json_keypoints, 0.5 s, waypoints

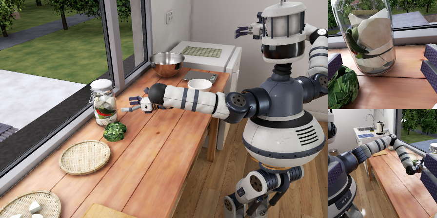R 333 -72 1228, -42 90 -7, 91 42 -4, 120. L 461 540 915, 53 84 -15, 82 -55 -17, 120. Camera -664 794 1572, 79 -33 -52, -39 -92 -2
{"right": {"points": [384.1, -180.5, 1236.3, 270.0, -101.6, 1231.0, 396.8, -42.7, 1224.7]}, "left": {"points": [397.6, 439.3, 933.4, 518.2, 501.6, 903.7, 403.3, 578.0, 926.9]}}

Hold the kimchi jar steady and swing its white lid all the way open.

{"right": {"points": [384.2, -180.4, 1236.3, 269.9, -101.6, 1231.0, 396.7, -42.6, 1224.8]}, "left": {"points": [398.3, 455.5, 923.7, 516.5, 525.3, 902.7, 393.9, 592.9, 903.5]}}
